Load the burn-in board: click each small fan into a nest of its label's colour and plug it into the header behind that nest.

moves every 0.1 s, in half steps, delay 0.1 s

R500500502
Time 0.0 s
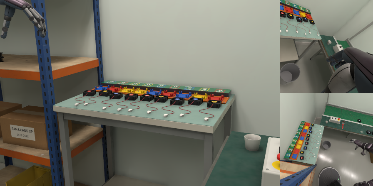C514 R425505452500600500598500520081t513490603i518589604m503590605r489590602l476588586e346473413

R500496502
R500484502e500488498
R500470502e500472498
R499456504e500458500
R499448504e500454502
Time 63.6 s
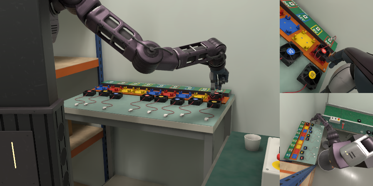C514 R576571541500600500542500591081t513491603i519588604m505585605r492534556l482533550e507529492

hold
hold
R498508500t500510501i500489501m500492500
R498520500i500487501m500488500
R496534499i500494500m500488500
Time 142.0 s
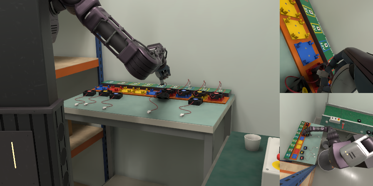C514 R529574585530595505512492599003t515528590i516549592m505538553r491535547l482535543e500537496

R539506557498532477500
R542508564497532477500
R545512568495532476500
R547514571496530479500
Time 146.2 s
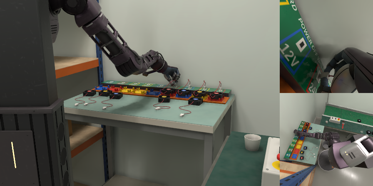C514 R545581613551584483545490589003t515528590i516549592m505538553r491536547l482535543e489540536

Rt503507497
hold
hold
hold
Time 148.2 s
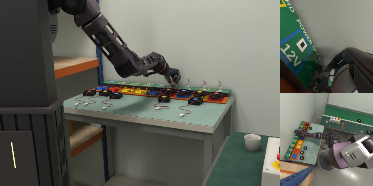C514 R544583612546588491546484587003t514529590i515550593m505538553r492536547l481535543e490541534

hold
hold
R500500500t504524484i506475480
Rt502518489i504480486m500499502r500499501l500500501
R498498502500500498500t501506497i502493495m500498506r500499503l501498504
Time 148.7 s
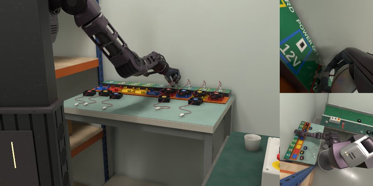C514 R545583612546588491546485587002t515529590i515550593m505538553r492536547l481535543e490541534

Rt500497500i500503498m500499506r500498507l501497505
R498496502t500495501i499505499m500499507l501498505
R498492502t500495501i499506500m500500507
R498482500i499503500m500501506r500500502l500500502
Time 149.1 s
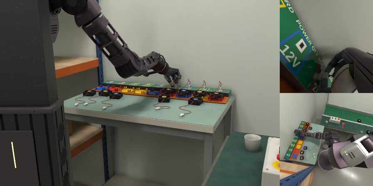C514 R544583613547588491546485587008t515525591i515554592m505536561r492534554l482533549e489541534

R498468500t500499500
R491454496500500502500t500501500i500499500m500501501l500500501
R485446495501500506500t500501500m500500499
R489450485505500517500m500500498
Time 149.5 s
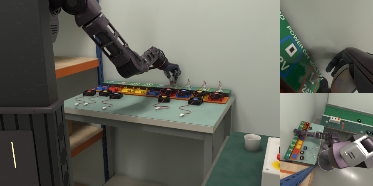C514 R543575612545589491546485587009t515524591i515555592m505537564r492534555l482532550e491541532

R501456474506500530500
R512462460507500536500
R516466450507500536500
R519468435507500536500
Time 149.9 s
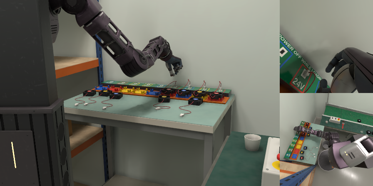C514 R544567606524597495549492587009t515525591i515554592m505537563r492534555l482532550e497539526

R523470419507498534500
R525478405506498530500e537480420
R527488397505500524500e543468400
R527496395503500515500e533466397
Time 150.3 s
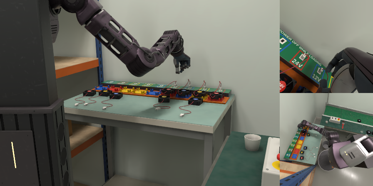C514 R549563588504600500549498587009t515525591i515554592m505537563r492534555l482532550e504534510

R525502397500500508500e512478409
R523508397
R523516398
R523524405
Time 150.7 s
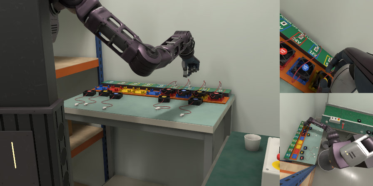C514 R554564567500600501549499587009t515525591i515554592m505537563r492534555l482532550e505532493

R521530415
R515528436
R509524457
R504514478
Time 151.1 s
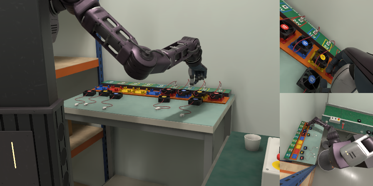C514 R558570553500600500549500587009t515525591i515554592m505537563r492534555l482532550e501532485

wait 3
R498500502
hold
R497500504
R497500505
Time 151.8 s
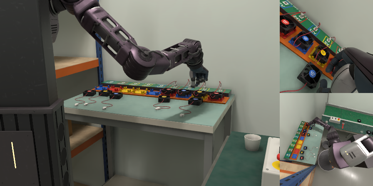C514 R558571552500600500549500587009t515525591i515554592m505537563r492534555l482532550e501532485

R497500504
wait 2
Rt500499501i500501502
Rt500494507i499508509m499500510
Rt500482513i501521513m499509527
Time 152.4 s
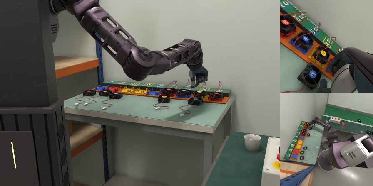C514 R558571552500600500549500587010t515524591i515555593m505537563r492534555l482532550e501533485

Rt500472512i502529510m499535539
Rt499472505i504522503m500546531
Rt498482499m501541514
Ri503504499m501524502
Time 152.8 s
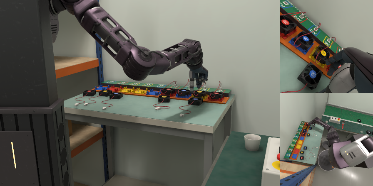C514 R558571552500600500549500587073t514494605i517585605m504574605r492534555l482532550e501533485

hold
hold
Ri501502499
R498502502t500510502i501490501m500491500
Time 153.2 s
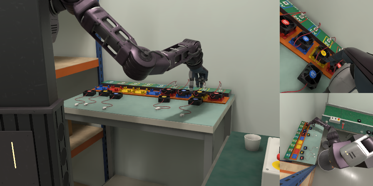C514 R558571552500600500549500587081t513490603i519588605m505590605r492534555l482532550e501533485

R498512500i500488501m500488500
R496524499t500509501i500490500m500489500
R496534499t500505500i500498499m500496500
R499540504t500504500i500499500m500497500
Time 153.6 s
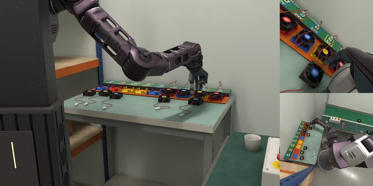C514 R558575552500600500549500587064t513500605i520576606m505578606r492534555l482532550e500534485

R504538509i500499500
R507528518i500499500
R511516525t500506500i500497500m500498500
R511512525t500501500i500501500m500499500
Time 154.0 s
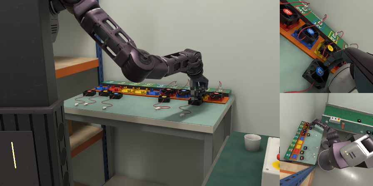C514 R559581555500600500549500587059t513504605i520575605m505576605r492534555l482532550e500535489

R509514518t500499500i500501500
R502516509m500501500
R499512504
R498508502
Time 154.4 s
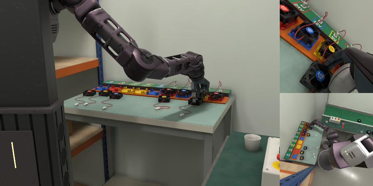C514 R561584557500600500549500587060t513503605i520576605m505575606r492534555l482532550e501535493

hold
hold
Rt500502500i500497500m500497500
Rt500504500i500496500m500495500
Ri500496500
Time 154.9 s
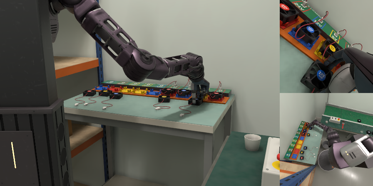C514 R561585557500600501549499587058t513504605i519574605m505574605r492534555l482532550e501535493

Rt500504500i500495500m500495500
Rt500504500i501495500m500495500
Ri501495500m500495500
Rt500499500i500495500m501500500
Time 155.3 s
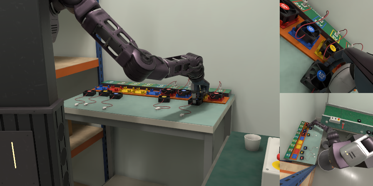C514 R561585557500600500549500587048t513508605i520569605m505568606r492534555l482532550e501535493

Ri500499500m500499500
Rt500507500i500497500m500496499
Rt501516498i499494499m500492498r500500498l501501498
Rt501522497i499490499m500490497
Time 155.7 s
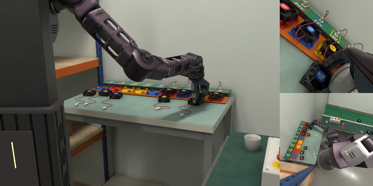C514 R561585557500600500549500587047t513507605i520567605m505567605r492534555l482533550e501535493

R496488499t501521497m500489498r500500498
R494474499t501521497i499489499r500500498l500500498
R479454502m500488497r500500498
R462438507r500500498l500500498
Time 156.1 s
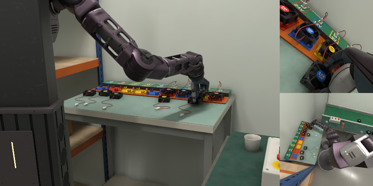C514 R560582557500600500549500587045t513509605i520566606m505566606r492534552l482533547e501535491

R435442519
R412458531r500500498l500500498
R398478543500498500500
R392488548
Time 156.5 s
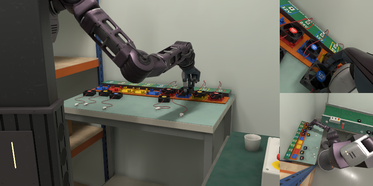C514 R547571561501600500549500587045t513509605i520566606m506566605r492534550l482533545e496537487

R392496550500496500500r500501498l500501498e478520506
R392498550e491508502
R390500549500496502500e503500505
R390498551500496502500e512496513
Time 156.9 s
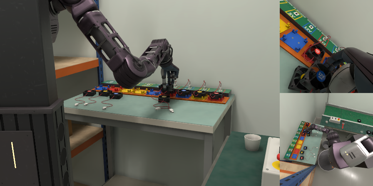C514 R525571571501600500548499588045t513509605i520566606m506566605r492535548l482534543e494540488

R394498552502496502500r499501499l500501500e524490521
R392500552502496502500e532484533
R394502550500496502500e533486548
R398500553500496500500e528490563
